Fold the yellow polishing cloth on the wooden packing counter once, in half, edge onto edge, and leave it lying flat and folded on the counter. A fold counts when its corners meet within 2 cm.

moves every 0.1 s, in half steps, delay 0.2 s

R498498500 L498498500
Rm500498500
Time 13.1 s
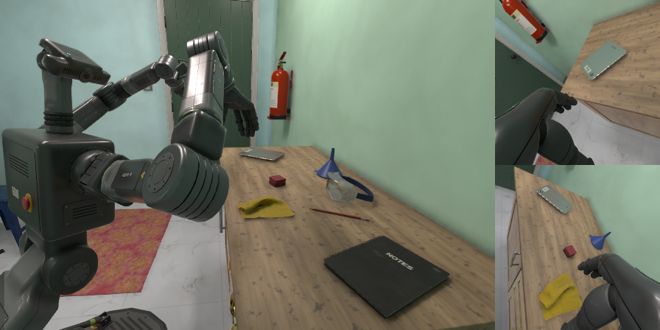C519 R494534413500600500555500583096t515488623i521606624m504606625r487607622l472604602e482535333 L445535513500600500445500417096t515512623i521394624m504394625r487393622l472396602e360515512

Ri498500500m500481499r500489501l500498501
R496496500i496500500m500456485r500458494l502476507 L496498500
Ri495500500m502444462r502436467l506446496
Rm502458456r503448447l507438468
Ri498500500m502481468r502475456l504461454
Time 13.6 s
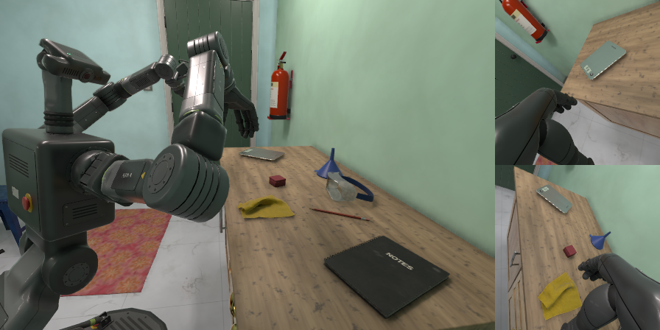C519 R494534413500600500555500583092t515488623i519606624m504585623r487591622l472598605e482535333 L445535513500600500445500417096t515512623i521394624m504394625r487393622l472396602e360515512

Rl502488462
Rm500499493l500500484
Rm500500495r500501495l501500495
R496494500r500500498 L496494498
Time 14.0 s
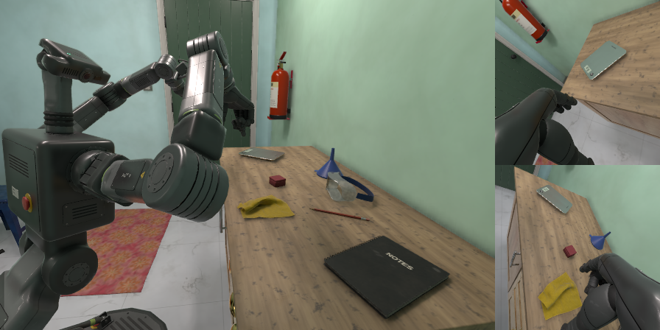C519 R494534413500600500555500583071t515488623i516605624m506544579r490539571l478538565e482535333 L445535513500600500445500417096t515512623i521394624m504394625r487393622l472396602e360515512

R496484498r500500498e498488496 L496482498e508502500
R496470498r500500498l500501499e494472492 L496468496e512496498
R496458498502500498500r500500498e492456488 L496456496502500498500e510486494
R494450498r500501499e488444488 L494450498e508476490
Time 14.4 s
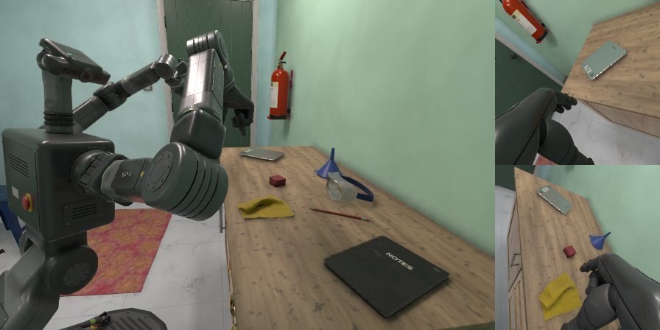C519 R494533413500600500555500584072t515488623i516605624m506544574r490539568l479538561e481534332 L445534513500600500445500417096t515512623i521394624m504394625r487393622l472396602e360515512

R494442498r500501499e484434487 L496442498e510470486
R496444500e486434490 L496446500e512470486
R498448502e490440490 L498452500e508468486
R498454502e494446492 L498456502e504466488
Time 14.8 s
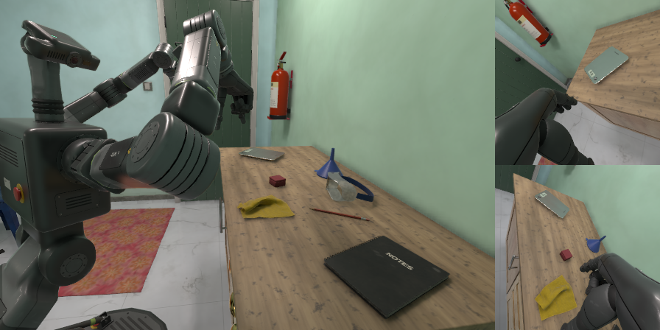C519 R494525412500600501555499584072t515488623i516605624m506544574r490540567l479539560e478522330 L445525512501600501445501417096t515512623i521394624m504394625r487393622l472396602e362510510

R498452502e492444492 L500454502e506464488
R498450500e492444494 L498450502e506462488
R498454500e496448494 L498456502e504466490
R498456502500500500500e498452496 L498458502e504466490
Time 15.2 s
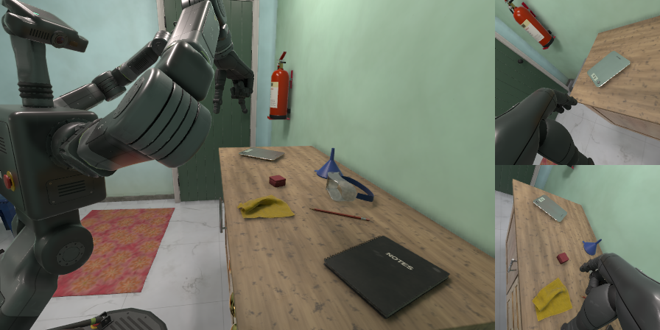C519 R494513412500600501555499584072t515488623i516605624m506544574r490540566l479539560e476510328 L445514512500600501445501417096t515512623i521394624m504394625r487393622l472396602e363503508

R500456504e496450496 L498458502e506466490
R500458504e496452496 L498460502e506468490
R498458502e498454496 L498460502e508468492
R498456502e498452496 L498456502498500500500e508466492
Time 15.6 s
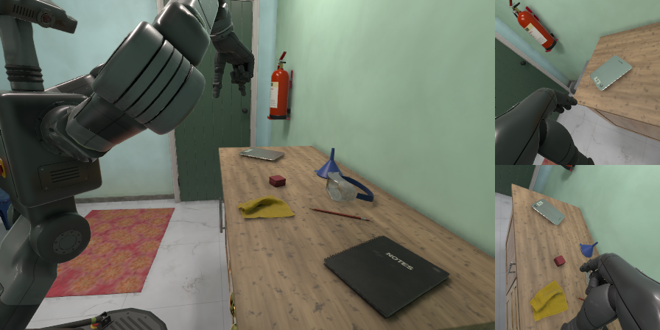C519 R494504412500600501555499584072t515488623i516605624m506544574r490540566l479539560e475499327 L445505512501600501445501417096t515512623i521394624m504394625r487393622l472396602e364496506

R498450502e498448498 L498452502e508464490
R498452502e498450500 L498454502e510466490
R498456502e500454500 L498460502e510470492
R498460502498500500500e502458500 L498462502e510472494
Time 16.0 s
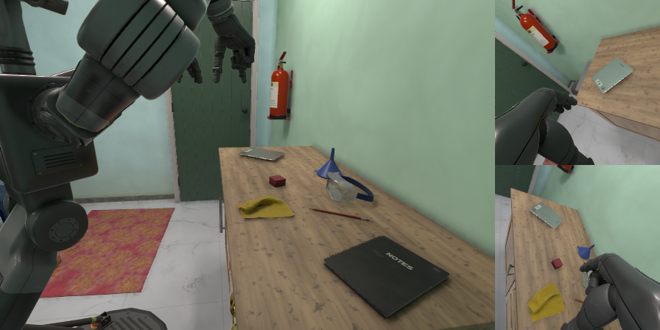C519 R494496413500600501555499583072t515488623i516605624m506544574r490540566l479539560e474488326 L445496512500600500445500417096t515512623i521394624m504394625r487393622l472396602e365490505

R498466502e504464500 L498466502e512478496
R498474502500500500500e506476498 L498476502e512488496
Le512500498
hold
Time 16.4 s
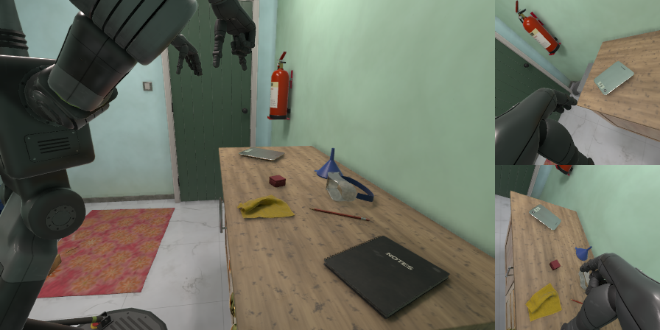C519 R494488413500600500555500583072t515488623i516605624m506544574r490540566l479539560e474479326 L445488513500600500445500417096t515512623i521394624m504394625r487393622l472396602e366484504

hold
hold
hold
hold
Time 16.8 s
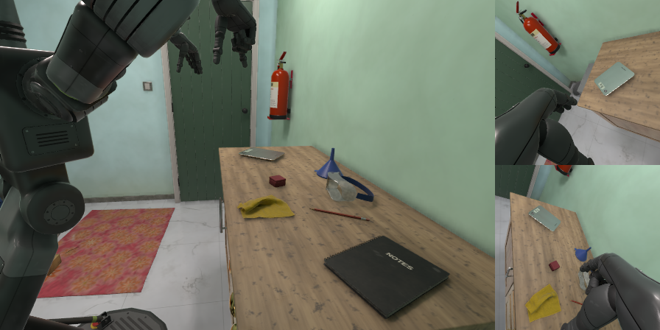C519 R494487413500600500555500583072t515488623i516605624m506544574r490540566l479539560e474478326 L445488513500600500445500416096t515512623i521394624m504394625r487393622l472396602e368485504

R500514502500514500500t500505501i500496501
R504532504500528500500t500510501i499490501
R506544506500538500500t500511501i500489501
R506544504500540500500t500513500i500487500
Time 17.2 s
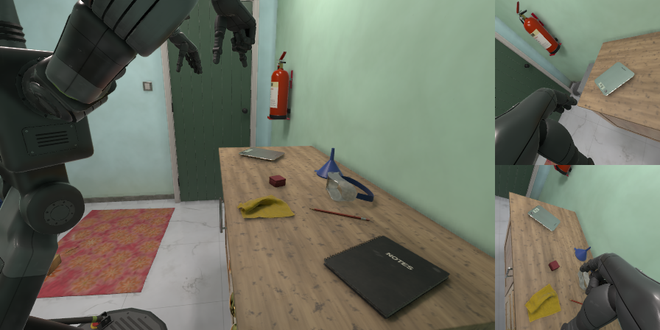C519 R494487413500600500556500583071t515488623i516605624m506544574r490540566l479539560e474478325 L445487513500600500445500417096t515512623i521394624m504394625r487393622l472396602e368485504

R504546504500540500500t500512500i500487500
R504546504500538500500t500513500i500487500
R506546504500538498500t500508500i500493500
R506544504500540498500t500512500i500490500m500500499r500500499l500500499
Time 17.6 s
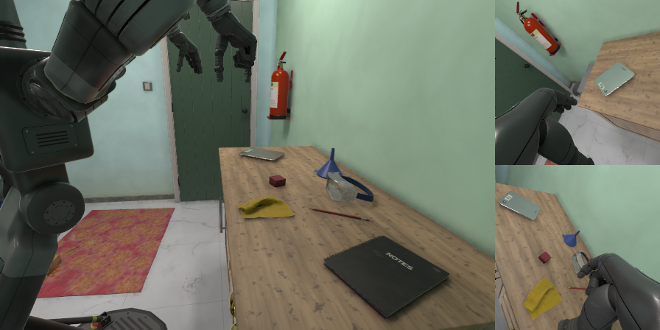C519 R496497414499600500577500563046t515504624i515588625m506544574r490540566l479539560e474477325 L445487513500600500445500417096t515512623i521394624m504394625r487393622l472396602e368485504

R506544504500540500500t500501500i500498500m501500500r501500500l501500500
R506544504500540500500t500503500i500497500r500500501
R506546506500540500500t500506499i500492499r499500500
R506546506500540500500t501520497i502479496m500500497r500500497l500500498 L498498500
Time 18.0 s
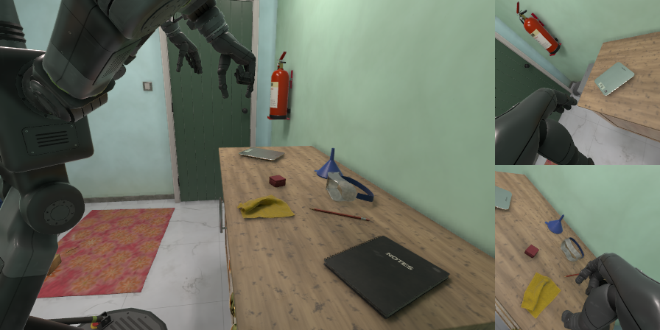C519 R498507415500600500592500540029t515516624i515577625m506544574r490540566l479539559e473473327 L445487513500600500445500417096t515512623i521394624m504394625r487393622l472396602e368485504

R506546504500540500500t499500500i500500501m499500500r500500499l500499500
R506546504500538500500t499495501i499508501r500500501l500500501
R504546504500540500500
R506546504500540500500t500496500m500500501r500500501
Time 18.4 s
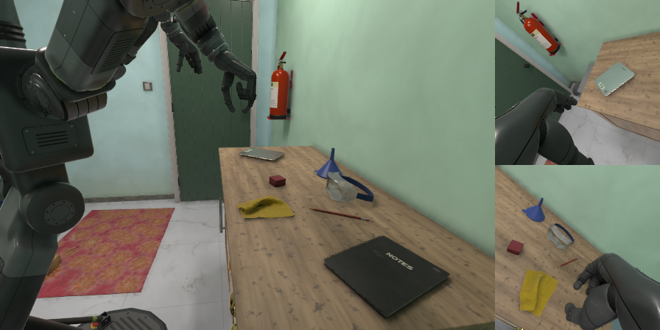C519 R500517416500600500599500513012t516527623i516564624m507543572r490540564l479539558e473466333 L445487513500600500445500417096t515512623i521394624m504394625r487393622l472396602e368485504

R506544504500540500500
R506546504500540500500
R506546504500540500500
R506546502500538500500
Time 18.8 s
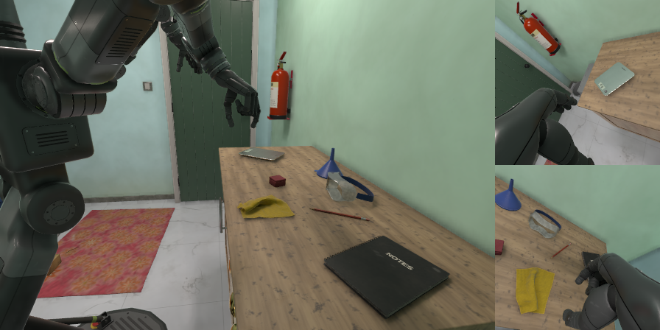C519 R501526416500600500599500489028t514517624i515577625m506543574r490540566l479539560e476460343 L445487513500600500445500417096t515512623i521394624m504394625r487393622l472396602e368485504

R506544502500538498500
R504544502500540498500
R506544504500540500500
R506544504502540500500
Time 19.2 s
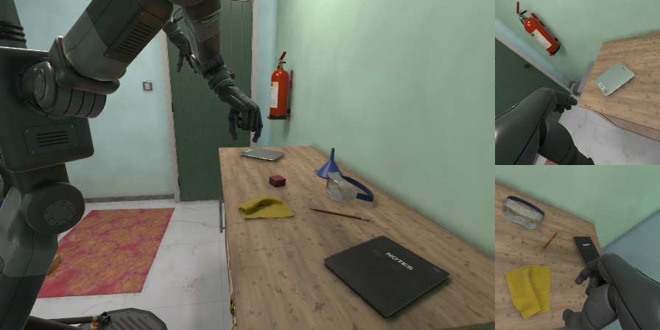C519 R503537417500600500591500459028t515517624i515577625m506543574r490540566l479539560e479457355 L445487513500600500445500417096t515512623i521394624m504394625r487393622l472396602e368484504

R506546502500540500500
R504546502500538500500
R506546502500538500500
R506544502500538500500
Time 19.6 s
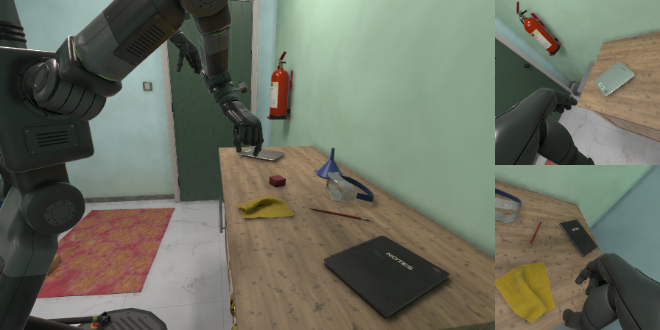C519 R505546418500600500576500435028t515517624i515577625m506543574r490540566l479539560e483458367 L445487513500600500445500417096t515512623i521394624m504394625r487393622l472396602e368484504

R506546504500540500500
R504550504502540500500
R506560502502538500500
R506570502500534500500
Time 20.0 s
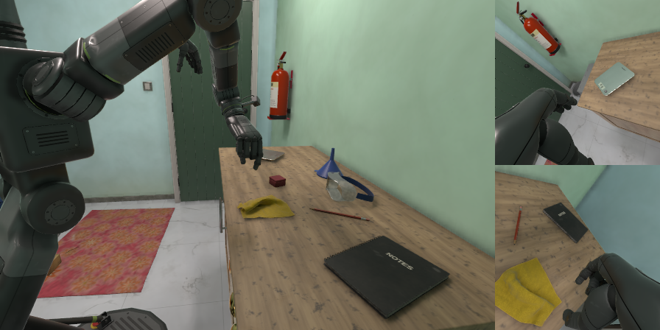C519 R506555419500600499559500419028t515517624i515577625m506543574r490540566l479539560e486462378 L445487513500600500445500417096t515512623i521394624m504394625r487393622l472396602e368484504

R502576500500524500500
R498572500
R496556500
R498540500500500498500
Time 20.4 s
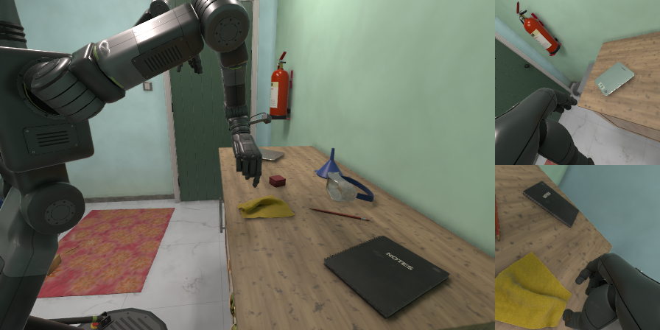C519 R508570419499600500535500406028t515517624i515577625m506543574r490540566l479539560e490470387 L445487513500600500445500417096t515512623i521394624m504394625r487393622l472396602e368484504

R498518500
hold
hold
hold
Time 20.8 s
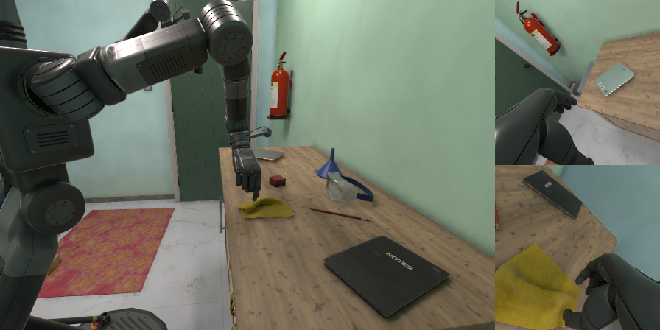C519 R508580419500600500533500406028t515517624i515577625m506543574r490540566l479539560e491476391 L445487513500600500445500417096t515512623i521394624m504394625r487393622l472396602e368484504

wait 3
R494496498
hold
hold
R498496500
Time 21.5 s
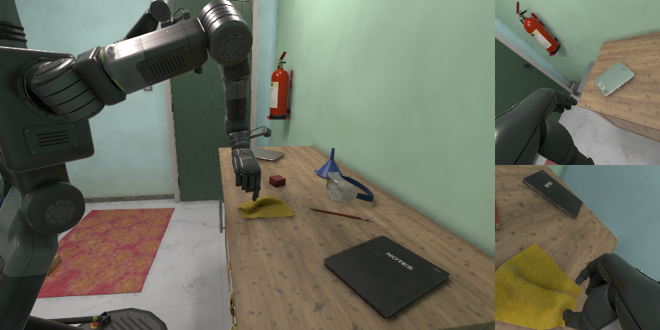C519 R508580419500600500534500406028t515517624i515577625m506543574r490540566l479539560e491475391 L445487513500600500445500417096t515512623i521394624m504394625r487393622l472396602e368484504

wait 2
R498512500
R498528498
R500540498500498500500
R502540498
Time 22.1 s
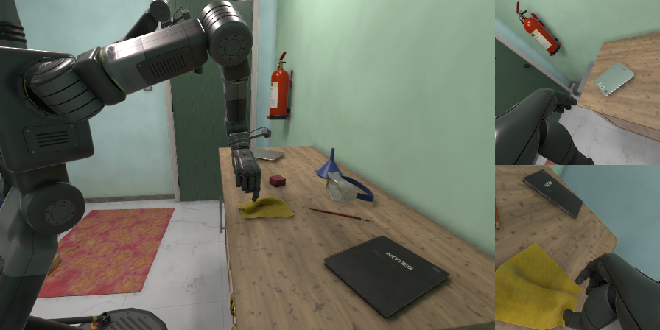C519 R508581419500600500534500406028t515517624i515577625m506543574r490540566l479539560e491476391 L445487513500600500445500417096t515512623i521394624m504394625r487393622l472396602e368484504

R500536498
R498530498
R496524500
R496518500
